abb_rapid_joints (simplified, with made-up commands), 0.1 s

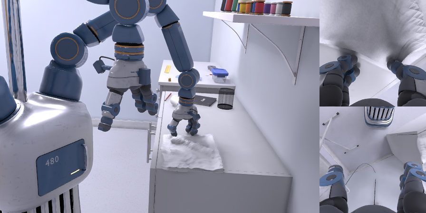R joints -16 32 1 92 -22 63 -61, 490 -80 1120, 0 0 -100, 0 100 0, 115, tips 0 -72 116, 15 70 117, -15 70 117. L joints 36 38 -9 107 -33 27 52, 336 468 874, -7 4 -100, -41 -91 -1, 56, tips 0 40 116, 15 -39 118, -15 -39 117. Torso joints 247. Camera 891 -589 1336, -51 81 -29, 84 55 5
T_ROB_R: MoveAbsJ [-16.4,32.4,1.3,92.4,-22.2,63.3,-60.9], v10, fine, tool0;
T_ROB_R: g_MoveTo 114.6;
T_ROB_R: Set_thumb [0.0,-71.6,115.8];
T_ROB_R: Set_index [15.3,70.4,117.4];
T_ROB_R: Set_middle [-15.3,70.4,117.4];
T_ROB_L: MoveAbsJ [36.1,37.6,-8.5,107.2,-32.9,27.0,52.5], v10, fine, tool0;
T_ROB_L: g_MoveTo 56.1;
T_ROB_L: Set_thumb [0.0,40.0,115.9];
T_ROB_L: Set_index [15.2,-38.7,117.5];
T_ROB_L: Set_middle [-15.4,-38.7,117.3];
Set_torso [246.9];

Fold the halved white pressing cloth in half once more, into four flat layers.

T_ROB_L: MoveAbsJ [35.7,37.5,-8.9,108.0,-34.0,26.0,52.2], v40, fine, tool0;
T_ROB_L: g_MoveTo 52.8;
T_ROB_L: Set_thumb [0.0,37.0,115.9];
T_ROB_L: Set_index [15.2,-35.7,117.5];
T_ROB_L: Set_middle [-15.4,-36.7,117.3];
